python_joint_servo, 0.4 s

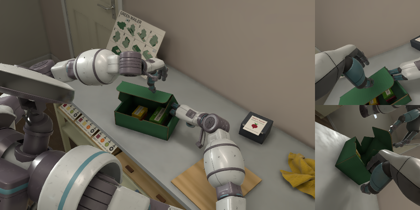R joints 61 50 -29 104 100 -45 -74, 766 -186 89, 56 36 -75, 3 89 45, 61, tips 21 17 153, 30 98 154, 5 98 154. L joints 109 23 -67 115 34 -100 71, 732 -74 274, 28 -1 -96, -96 5 -28, 56, tips 22 -20 153, 30 -96 155, 6 -96 154. Torso joints 392. Base. Camera -271 -556 1059, 70 34 -63, 45 -89 2
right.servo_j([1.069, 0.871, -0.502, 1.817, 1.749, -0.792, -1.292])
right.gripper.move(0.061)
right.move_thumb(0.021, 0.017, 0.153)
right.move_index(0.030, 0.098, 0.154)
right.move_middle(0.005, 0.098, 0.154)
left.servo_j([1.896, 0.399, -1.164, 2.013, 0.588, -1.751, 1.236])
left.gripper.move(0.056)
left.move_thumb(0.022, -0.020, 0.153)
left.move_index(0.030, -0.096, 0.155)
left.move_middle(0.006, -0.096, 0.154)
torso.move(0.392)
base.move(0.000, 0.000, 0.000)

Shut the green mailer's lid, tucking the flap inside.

right.servo_j([1.098, 0.920, -0.589, 1.903, 1.477, -0.729, -1.121])
right.gripper.move(0.044)
right.move_thumb(0.022, 0.017, 0.153)
right.move_index(0.031, 0.066, 0.148)
right.move_middle(0.006, 0.100, 0.154)
left.servo_j([1.852, 0.401, -1.203, 2.039, 0.541, -1.752, 1.273])
